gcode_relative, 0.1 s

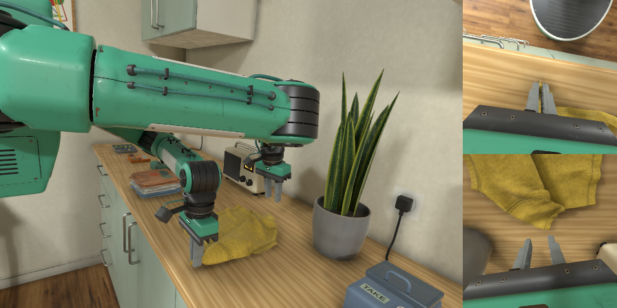R 734 -35 91, 18 1 -98, -13 99 -2, 30. L 404 -142 24, 0 0 -100, 0 100 0, 5. Camera 135 -647 436, 55 80 -25, 83 -55 8

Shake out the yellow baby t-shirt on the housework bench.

T2 G91 G1 X0.2 Y0.7 Z0.0 A0.0 B0.0 C0.0 S26.4
